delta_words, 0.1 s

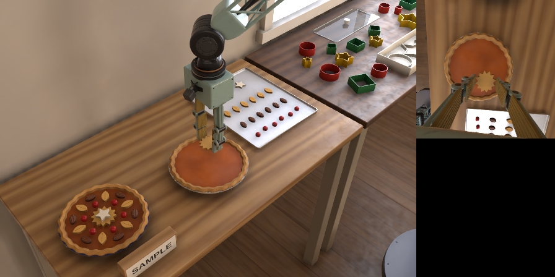R -2 898 994, 0 100 2, -62 -1 78, 59. Camera 998, 0 67 74, 100 1 0

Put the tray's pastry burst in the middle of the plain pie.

R left 2 down 12 near 32 tipnear 1 cw 2 close 1
